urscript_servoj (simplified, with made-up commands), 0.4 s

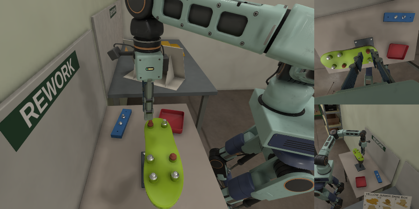R joints -78 71 -99 94 70 97 135, 473 239 277, 1 -1 -100, 43 -90 1, 30. Torso joints 363. Base. Camera 345 608 576, 21 -78 -58, -96 -28 2
servoj([-1.3616, 1.2345, -1.7301, 1.6443, 1.2175, 1.6855, 2.3624])
rq_move(200)
set_torso([0.363])
set_base([0.000, 0.000, 0.0000])

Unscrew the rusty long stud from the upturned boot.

servoj([-1.3705, 1.2697, -1.6918, 1.7163, 1.2533, 1.6401, 2.4212])
